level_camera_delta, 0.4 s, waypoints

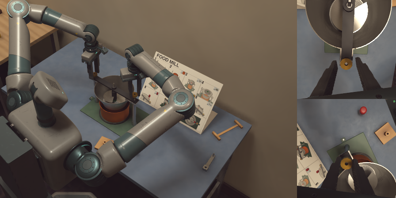R -15 1255 1222, 1 100 0, -96 1 -30, 28. L -234 1277 1384, 0 100 0, -43 0 -90, 47. Base. Camera 1498, 3 73 69, 100 -4 0

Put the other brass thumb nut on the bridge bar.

R501510501500500501490 L500500500500500500500 B500500500
